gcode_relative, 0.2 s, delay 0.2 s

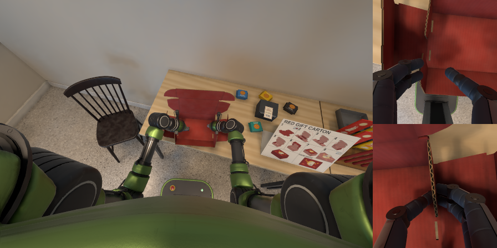R 524 -151 825, 44 -1 -90, -1 -100 0, 0, tips 0 -6 144, 12 8 145, -12 8 147. L 444 72 918, 28 0 -96, -1 -100 0, 34, tips 0 25 144, 12 -26 146, -12 -26 146. Base. Camera 92 5 1700, 45 3 -89, 7 -100 0

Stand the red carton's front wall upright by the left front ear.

T1 G91 G1 X-0.3 Y0.2 Z0.2
T2 G91 G1 X-1.7 Y7.4 Z-9.1 A0.0 B-0.9 C0.0 S33.7
T2 M100 (thumb) 0.0 2.0 0.7
T2 M100 (index) 0.0 0.2 0.8
T2 M100 (middle) 0.0 0.1 0.9
